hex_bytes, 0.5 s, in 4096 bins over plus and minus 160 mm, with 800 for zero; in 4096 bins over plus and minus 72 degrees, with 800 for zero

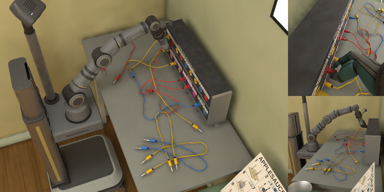R 111 1414 1540, 32 68 66, 18 64 -74, 3, tips 9 27 104, 17 47 106, 5 38 53. Base. Camera 1580, -2 77 64, 100 2 0

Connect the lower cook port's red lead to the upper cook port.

82C7F9813800800800FFF8108647C28177B07B8800800800800800800
